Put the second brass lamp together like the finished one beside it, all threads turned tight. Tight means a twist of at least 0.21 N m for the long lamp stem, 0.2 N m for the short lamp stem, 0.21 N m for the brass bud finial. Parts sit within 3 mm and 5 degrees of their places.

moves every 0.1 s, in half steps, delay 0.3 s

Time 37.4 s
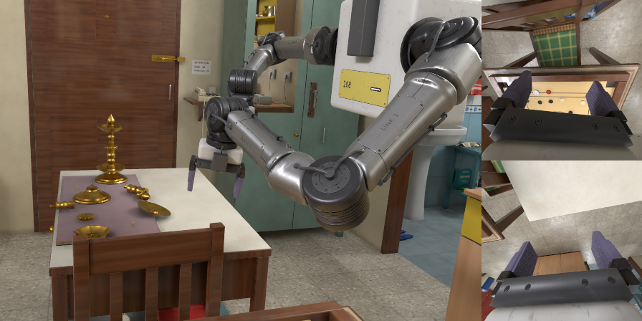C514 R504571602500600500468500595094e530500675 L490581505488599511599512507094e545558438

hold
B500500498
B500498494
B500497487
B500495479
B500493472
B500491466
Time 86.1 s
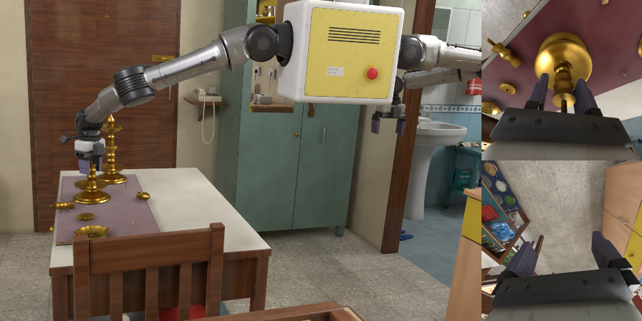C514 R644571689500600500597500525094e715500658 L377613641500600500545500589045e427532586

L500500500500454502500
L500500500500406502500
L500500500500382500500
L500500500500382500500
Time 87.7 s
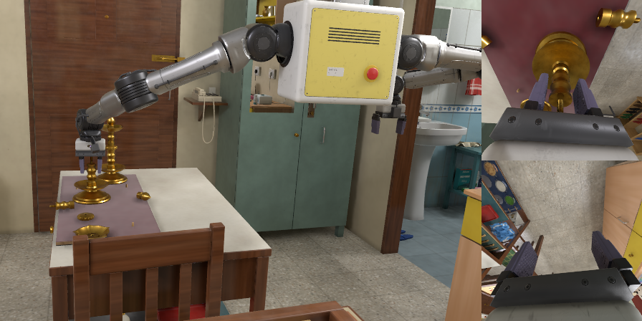C514 R644571689500600500597500525094e715500658 L378614641500600500407500464045e429536586

L500500500500382500500
L500500500500382500500e504506500
L500500500500380500500
L500500500500380500500
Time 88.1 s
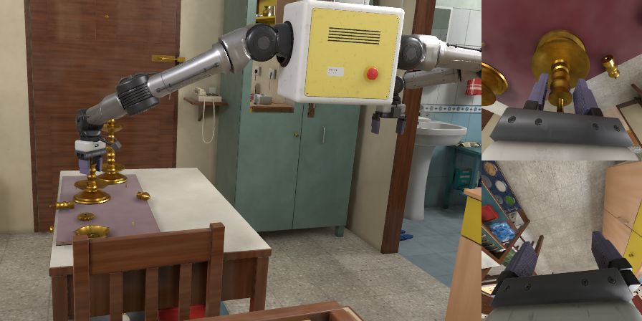C514 R644571689500600500597500525094e715500657 L378614641500600500464499407045e430539585

L500500500500382500500
L500500500500386502500
L500500500500404502500
L500500500500430500476
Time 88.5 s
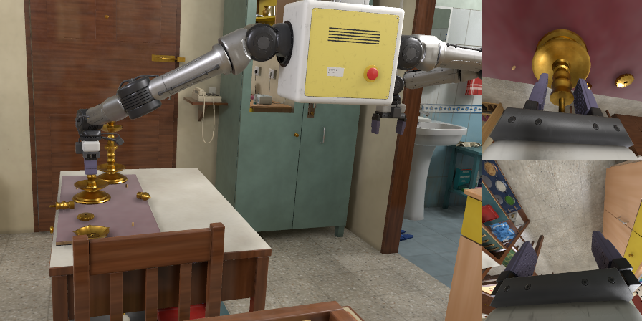C514 R644571689500600500597500525094e715500657 L378614641500600499545499411045e431541586

L500500500500460500500
hold
hold
L500500500500500500500
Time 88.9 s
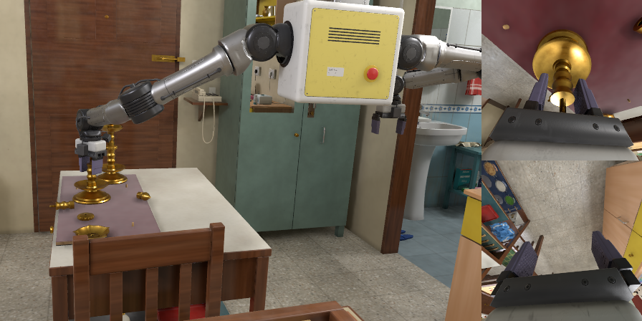C514 R644571689500600500597500525094e715500657 L378614641500600499591500459045e432543586

hold
hold
hold
hold
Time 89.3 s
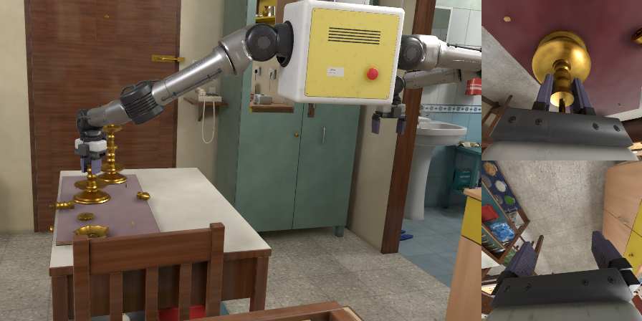C514 R644571689500600500597500525094e715500657 L378614641500600499594500465030e433544586

L498500502500546500500
L498500502500592500500
L498500500500616500500
L498500500500618500500
L500500500500618500500
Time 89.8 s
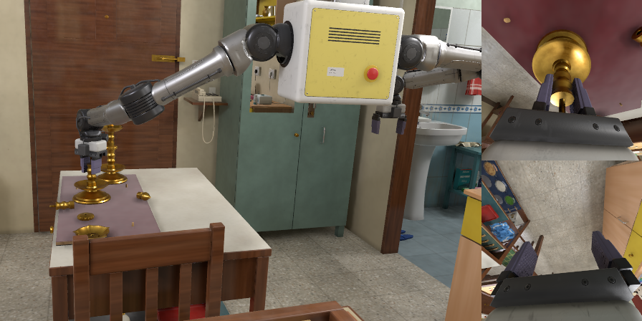C514 R644571689500600500597500525094e715500658 L378614641500600499590500456030e432543586

L500500500500618500500
L500500500500618498500
L500500498500618498500
L500500498500618500500
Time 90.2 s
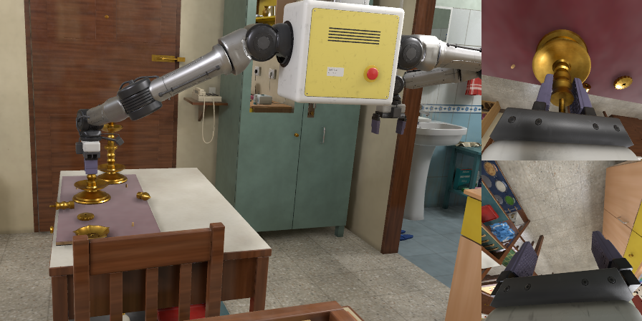C514 R644571689500600500597500525094e715500657 L378614642500600500529500404030e431541586

L500500496498618500500
L500500496498618500500
L500500496498618500500
L498500494498618500500
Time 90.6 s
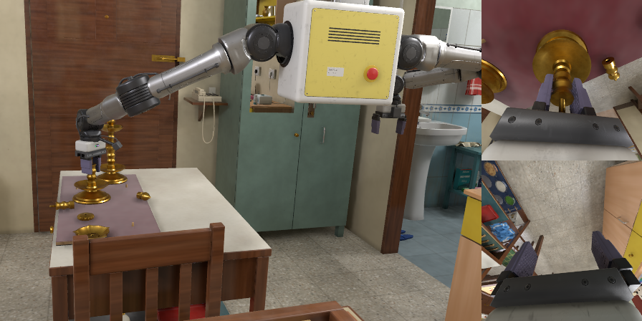C514 R644571689500600500597500525094e715500657 L378614642500600500449500414030e430538586

L498500494498618500500
L498500494498618500500
L496500494498616500500
L496500494498618500500
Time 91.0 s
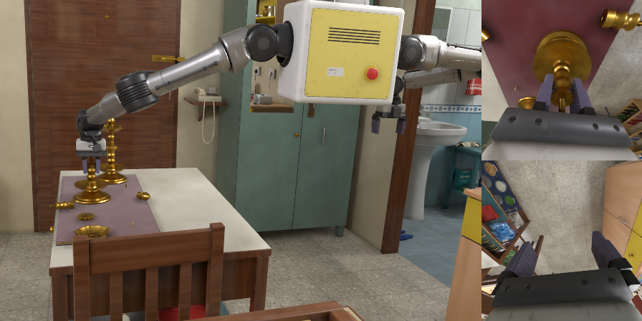C514 R644571689500600500597500525094e715500657 L378614642500600500402500480030e429537586

L494500494498618500500
L494500494498618500500
L494500494498618500500
L494500496498618500500
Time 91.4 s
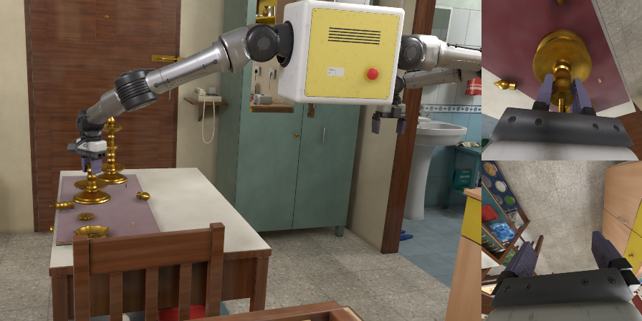C514 R644571689500600500597500525094e715500657 L378614642500600500419500558030e428535586

L492500496500612502500
L492500496500590502500
L492500498500564502500
L496500498500544500500
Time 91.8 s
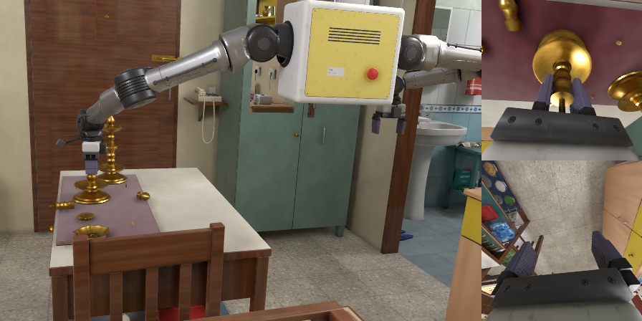C514 R644571689500600500597500525094e715500658 L379614642500600500488500599030e427533586

L496500498500532500500
hold
L498500498500508500500
hold
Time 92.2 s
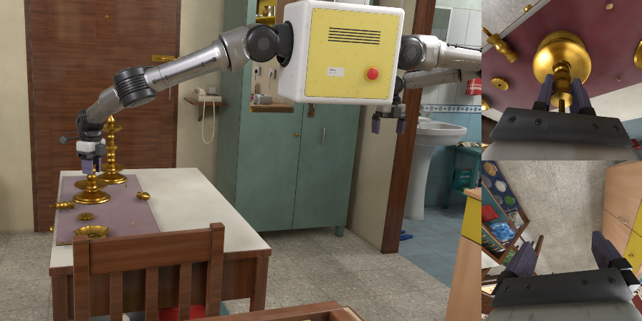C514 R644571689500600500597500525094e715500658 L378614642500600500537500593030e427533586

hold
L498500498500504500515
hold
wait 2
L498500498
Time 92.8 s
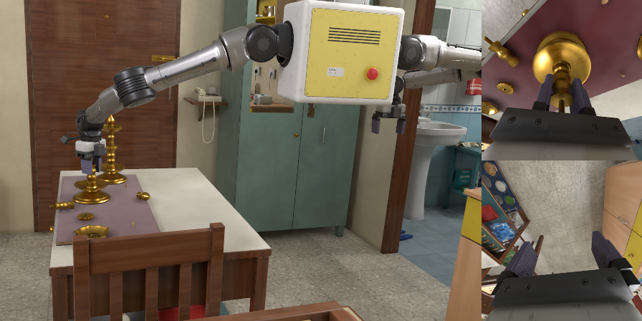C514 R644571689500600500597500525094e715500658 L378614642500600500543500590030e427533586

hold
L500496500
L502488500
L500474500
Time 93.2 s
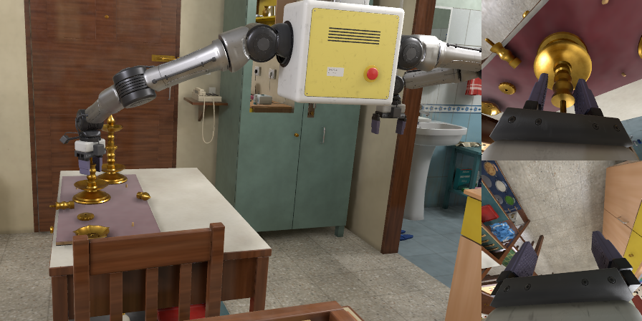C514 R644571689500600500597500525094e715500658 L378614641500600500544500590045e427533586

L500458500e486460488
L494446498498498502521
L488436494498496502500
L474440487494490504500
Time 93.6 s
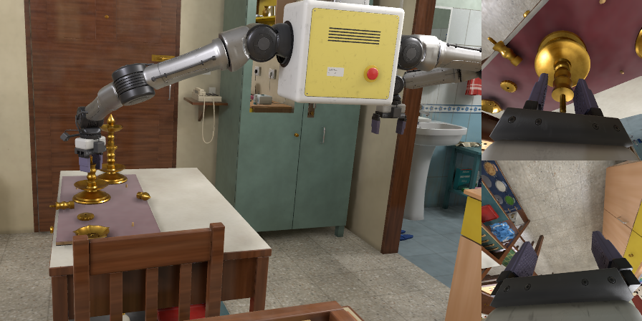C514 R644571689500600500597500525094e715500658 L378611641500600500545500589045e426531585

L453448473490480506500
L435462456486470512500
L418474438482460518500
L416492422479450523500
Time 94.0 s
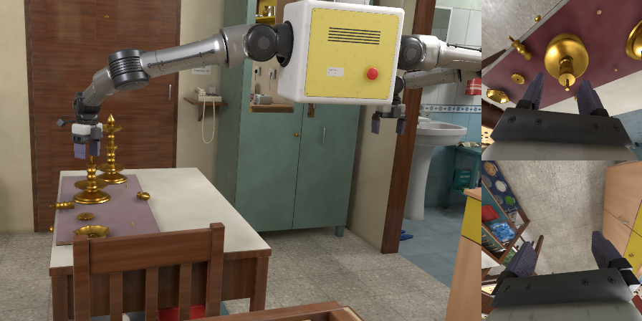C514 R644571689500600500597500525094e715500658 L374598639498600497540504592062e423521583

L426508410477444529500
L446524401477440537500
L470538397477438543500
L498552400479438545500
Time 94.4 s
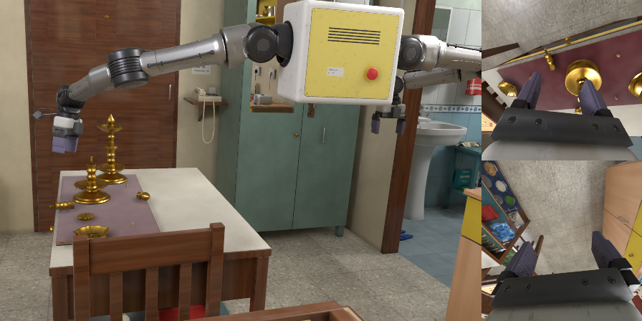C514 R644571689500600500597500525094e715500657 L358594626488598482509519598066e423520585

L526560409483442546500
L552566423485448548500
L571566436487452546500
L583566454491458544500
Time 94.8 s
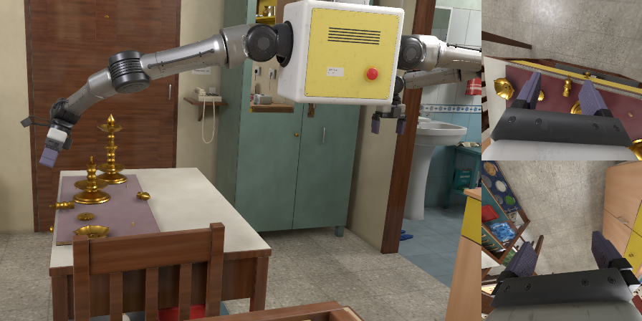C514 R644571689500600500597500525094e715500657 L353602606474587459461529587066e424523583

L593564468493464542500
L594558480495470538500
L586548488497474534500
L566536494497480526500
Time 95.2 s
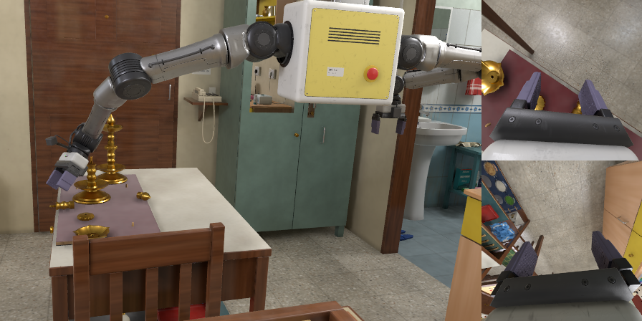C514 R644571689500600500597500525094e715500657 L368616594463573442429517568066e426525578

L546524497498488516500
L526514499498494508500
L510504500500496504500
L502502502500498502500
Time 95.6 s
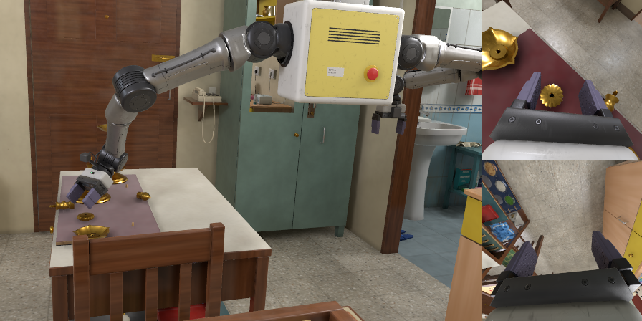C514 R644571689500600500597500525094e715500658 L384625592459563434416502555066e429533575

L500500502
hold
hold
hold
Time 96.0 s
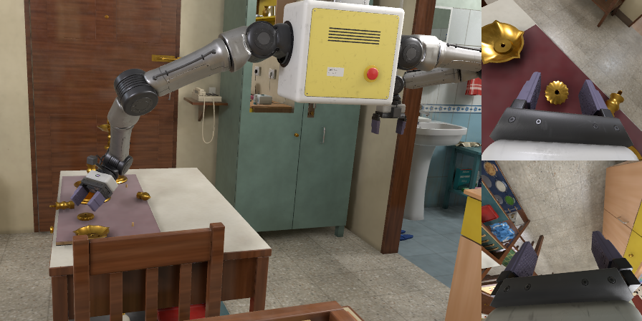C514 R644571689500600500597500525094e715500657 L386626592458561433415500553066e430535575

L500506498
L500512496
L502522496
L500526496
L500526496
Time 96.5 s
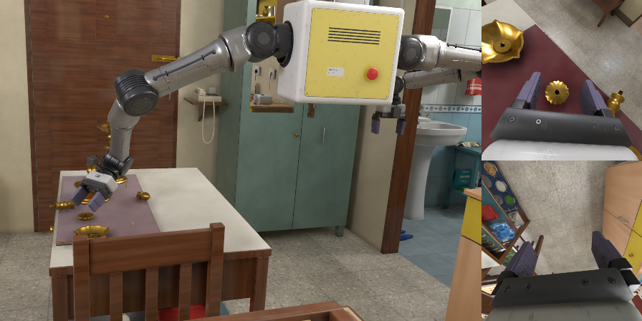C514 R644571689500600500597500525094e715500657 L387627591458561433415500553066e430536575

L498522496
L498514498
L498510498
hold
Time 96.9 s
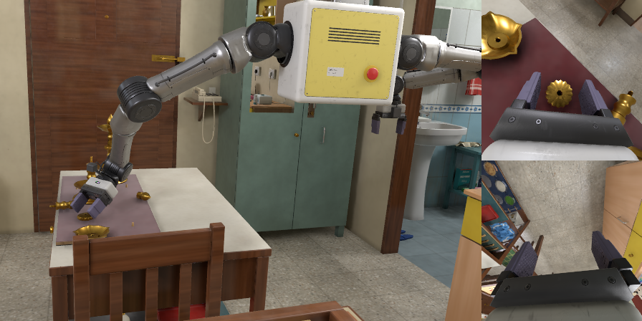C514 R644571689500600500597500525094e715500658 L387632591458561433415500553066e432540576

hold
hold
L500500500500500500460
L500500500500500500460
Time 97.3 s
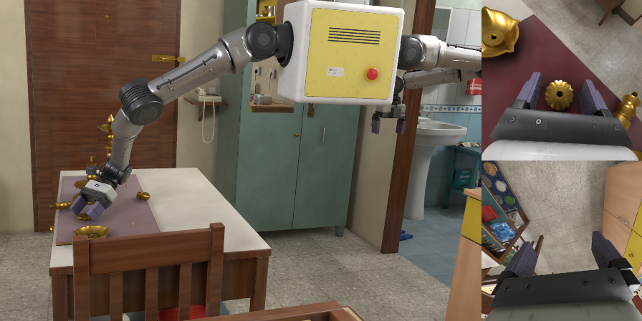C514 R644571689500600500597500525094e715500657 L386633590458561433415500553066e433542577

L500500500500500500460
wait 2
L500500500500500500460
L500500500500500500460
L500500500500500500490
L500494500500500500490
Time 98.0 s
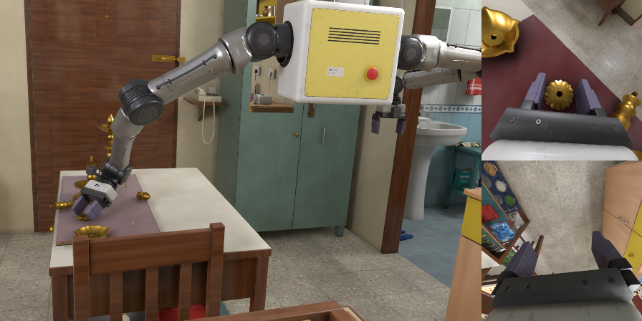C514 R644571689500600500597500525094e715500658 L386633590458561433415500553048e433542577

L500484500500500500490
L500468500
L498454500
L498450500
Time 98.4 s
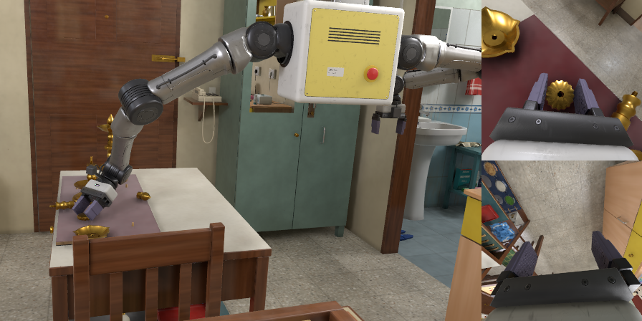C514 R644571689500600500597500525094e715500657 L386633590458561433415500553046e433542577

L500460500
L500474500
hold
hold
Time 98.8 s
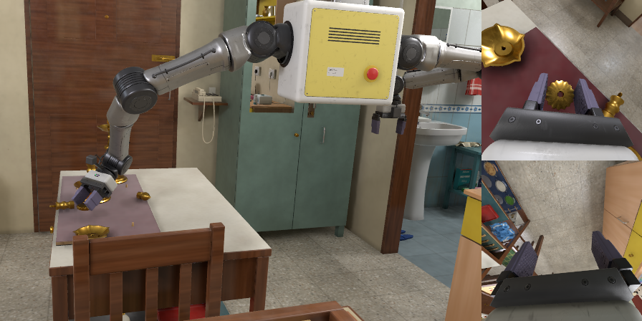C514 R644571689500600500597500525094e715500657 L386624590458561433415500553046e430534575

hold
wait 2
L498488508500504500500
L496476518500508500500
L491458534500512498500
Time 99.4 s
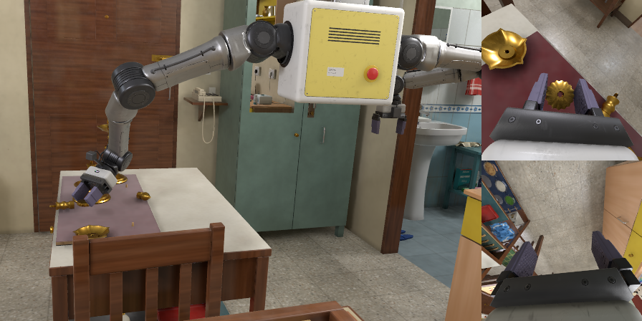C514 R644571689500600500597500525094e715500657 L386622590458561433415500553046e429531574

L487444548500516498500
L484430568502520498500
L482424580500524498500
L480426590500524500500
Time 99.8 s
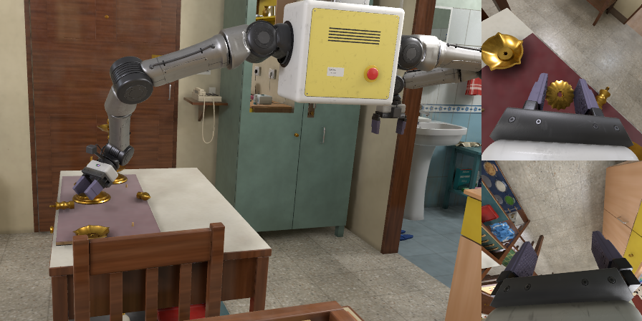C514 R644571689500600500597500525094e715500658 L385616595454562436419501558046e427527575

L478430595500524500500
L476438599500526500500
L476446601498528500500
L480462596498528502500
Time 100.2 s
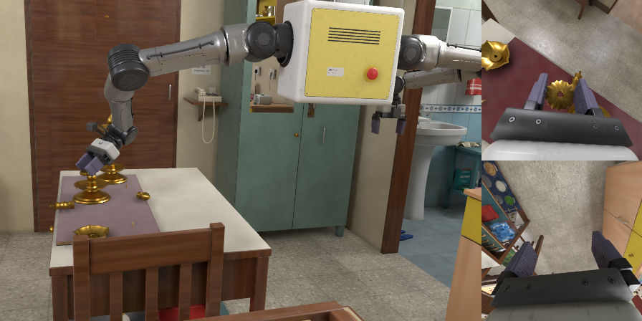C514 R644571689500600500597500525094e715500657 L382602612445562444429501571046e424519578

L482478586498526502500
L486496566498522502500
L489508546500518500500
L495514524500510500500
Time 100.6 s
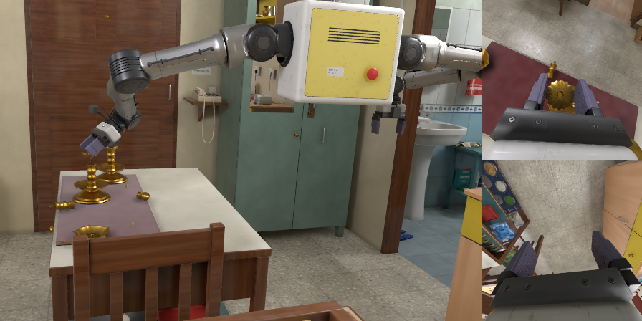C514 R644571689500600500597500525094e715500657 L377592632435562455444502583046e424522582

L498512510
L500508502
hold
hold
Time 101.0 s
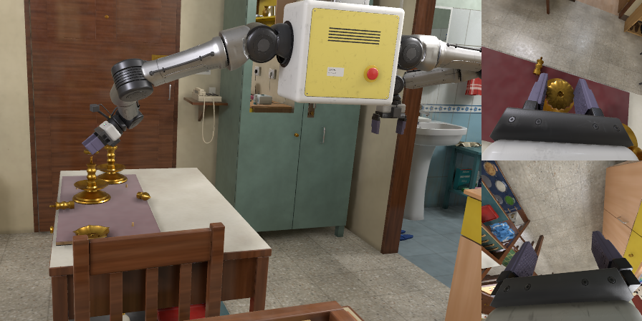C514 R644571689500600500597500525094e715500658 L375593640431561462453502588046e425528586

hold
L500500500
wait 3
L500500500
L498502500
L498508500
L498512500
L500516500
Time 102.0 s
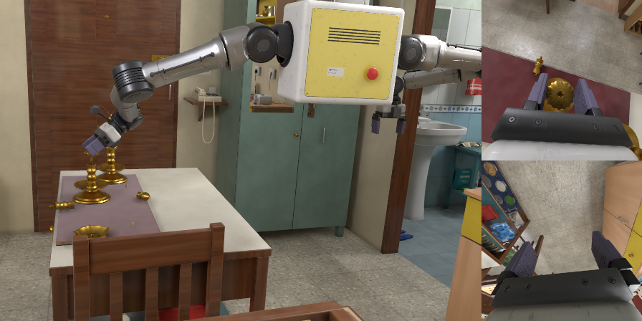C514 R644571689500600500597500525094e715500657 L375594640431561462453502588046e425529587

L500520500
L500524500
L500524500
L500518500
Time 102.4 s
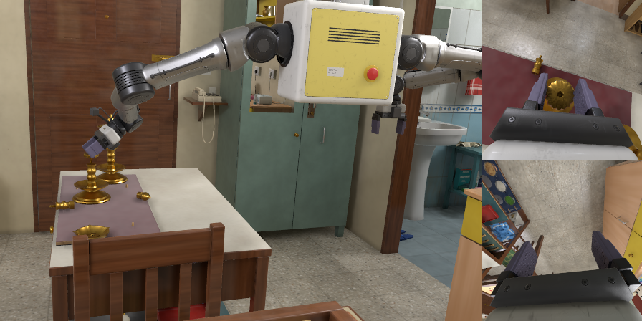C514 R644571689500600500597500525094e715500657 L375596640431561462453502588046e426531587

L500512500
L500504500
hold
L500500500
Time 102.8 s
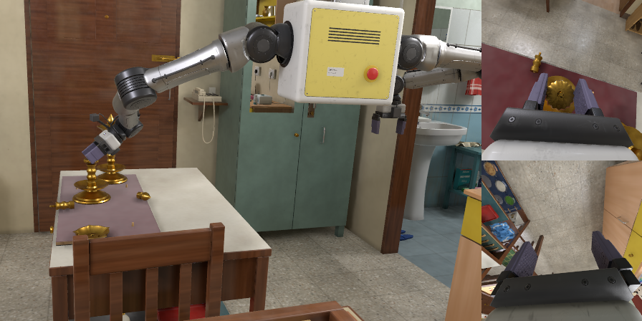C514 R644571689500600500597500525094e715500657 L375601640431561462453502588046e427534589

hold
L500502500500500500513
hold
hold
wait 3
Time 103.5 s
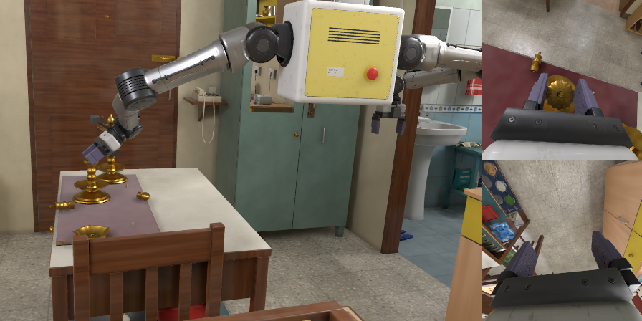C514 R644571689500600500597500525094e715500657 L375602640431561462453502588046e427535589

L500498500
L502490502
L504482502500500500483
L500470504502502498500
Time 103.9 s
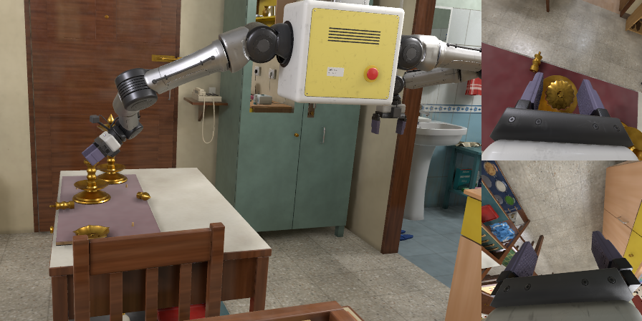C514 R644571689500600500597500525094e715500657 L375602640431561462453502588059e428535589

L490464506504502494500
L470468505508502484500
L450482497511502476500
L433510480515504468500
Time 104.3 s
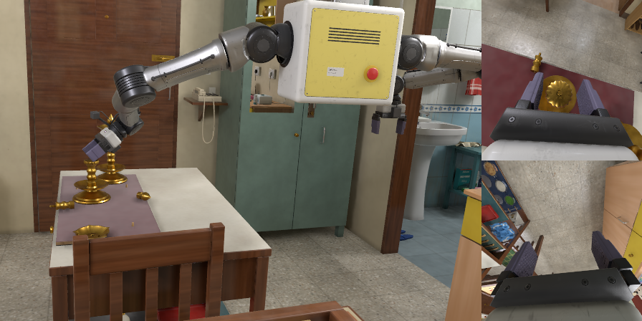C514 R644571689500600500597500525094e715500658 L375598641431562463454502589056e427533588

L427536462517504462500
L439560441519506460500
L456574429521506459500
L482584418521506461500
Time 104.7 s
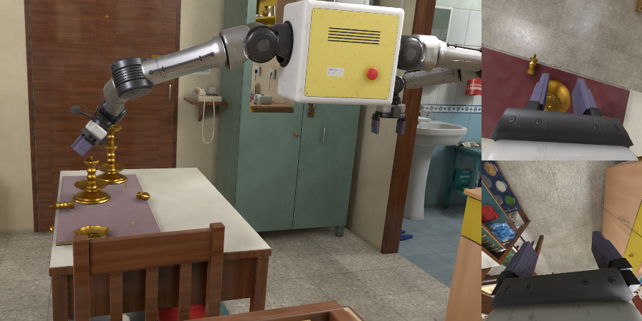C514 R644571689500600500597500525094e715500657 L364597638443577470456503590042e425527587

L504588418519506464500
L520578425515504470500
L529566437513504474500
L527546457510504482500
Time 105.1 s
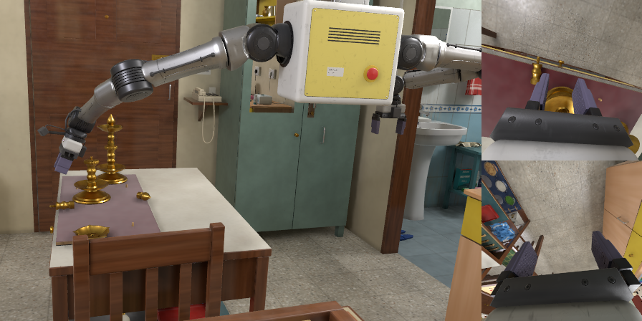C514 R644571689500600500597500525094e715500657 L357612624467593484460502591042e425528584

L519530474506502488500
L510514488
hold
L502500500
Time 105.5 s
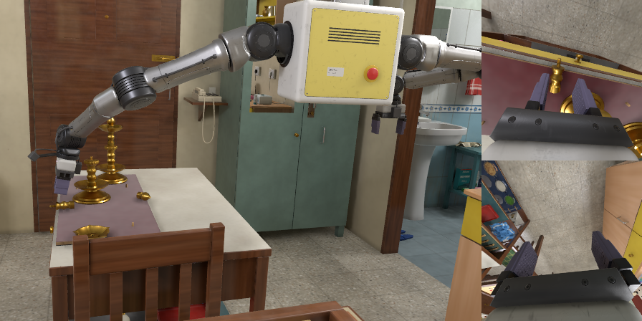C514 R644571689500600500597500525094e715500658 L362624613482598493462500593042e428533580

hold
hold
hold
L500508498
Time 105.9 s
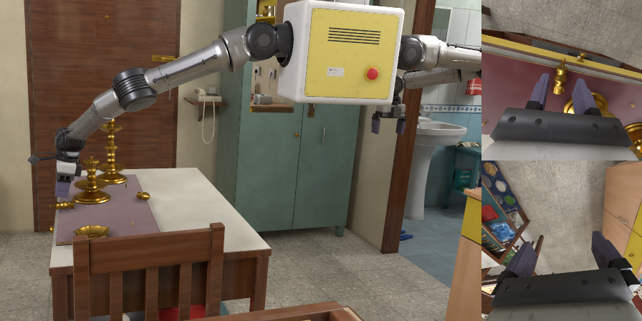C514 R644571689500600500597500525094e715500657 L363625612483598493462500593042e429534579

L500518498
L500532498
L498540500502502500500
L498540500
L498534498
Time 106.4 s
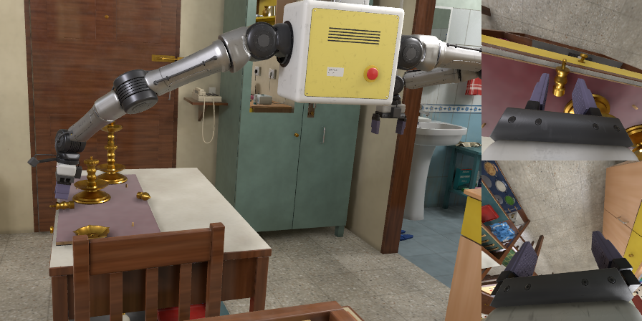C514 R644571689500600500597500525094e715500658 L363627611484598493462500593042e429536580

L498524498
L500516500
hold
hold
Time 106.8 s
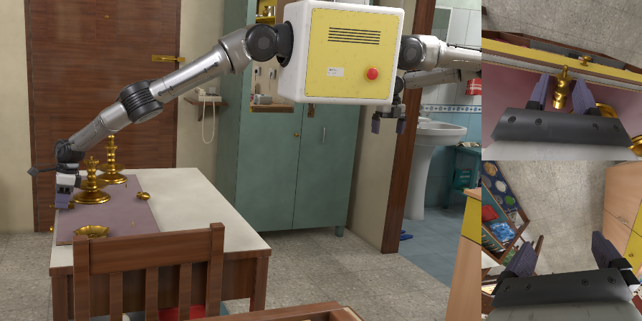C514 R644571689500600500597500525094e715500657 L363635611484598494463500593042e432543586

hold
L498500500498500500460
L500500500498500500460
L500500500500500500460
hold
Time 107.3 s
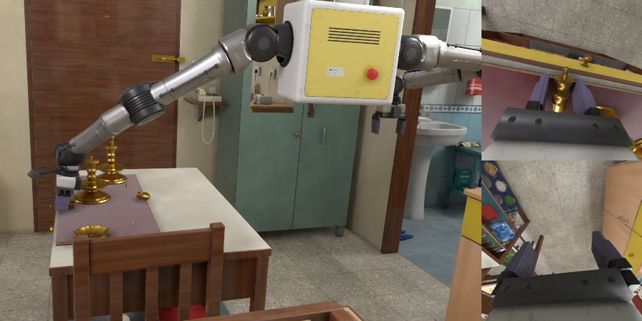C514 R644571689500600500597500525094e715500657 L363636611484598494463499593042e433545588

L500500500500500500463
hold
hold
L500500500
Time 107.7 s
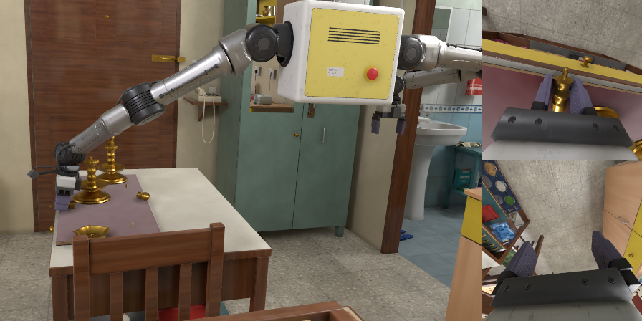C514 R644571689500600500597500525094e715500657 L362636611483598494463500593028e433545588

L500494500
L500484500
L498468500
L496452500
L498448500
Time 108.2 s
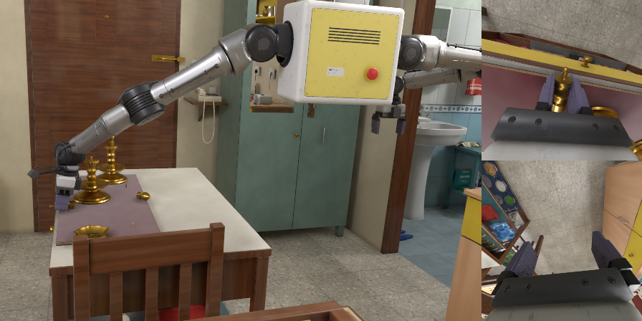C514 R644571689500600500597500525094e715500657 L363636611484598493463500593025e433545588

L500458500
L502474500
hold
hold
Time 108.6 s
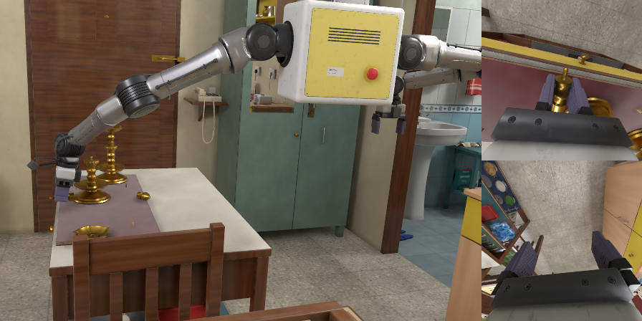C514 R644571689500600500597500525094e715500658 L362628611483598493463500593025e430537581

hold
L492490506504488502500
L484478512508476508500
L471458525516456514500
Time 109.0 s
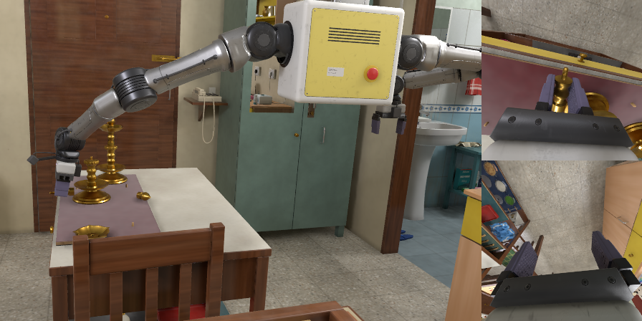C514 R644571689500600500597500525094e715500657 L363625611483598493463500593025e429534579

L463444533524438519500
L455430541533420523500
L453424545539410525500
L455422547547406523500
